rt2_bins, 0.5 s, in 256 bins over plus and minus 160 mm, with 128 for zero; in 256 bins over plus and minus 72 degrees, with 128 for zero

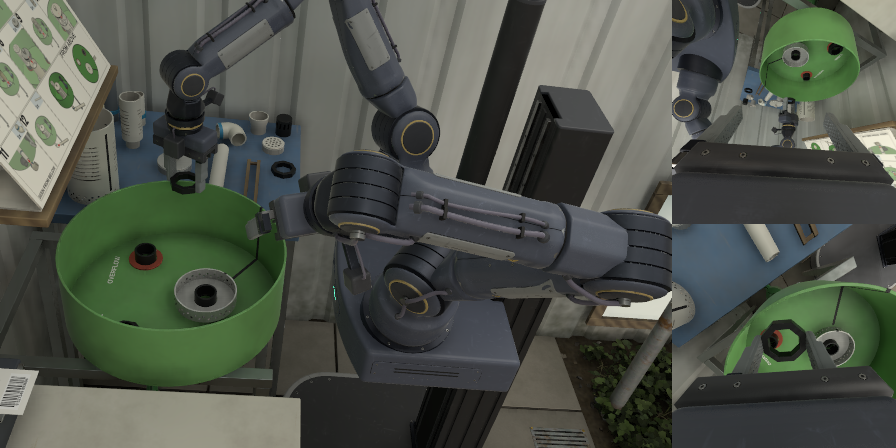R 477 -111 951, 0 -1 -100, -90 44 0, 55. L 274 272 1182, 26 -63 -73, 93 38 0, 110. Base. Camera 307 965 1749, -9 -77 -63, -99 1 13

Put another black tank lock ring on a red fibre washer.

0 161 151 88 128 128 164 158 128 128 128 128 128 128 0 128 128 128
